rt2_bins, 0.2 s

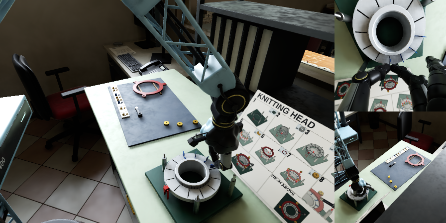R 765 -107 109, 10 11 -99, -2 99 11, 0, tips 0 -11 175, 30 100 174, 0 9 177, -30 94 177. Base. Camera 476 -516 632, 23 79 -57, 96 -28 0

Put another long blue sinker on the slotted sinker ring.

0 128 128 125 128 128 128 254 128 128 128 128 128 128 128 128 128 128 128 128 128 128 128
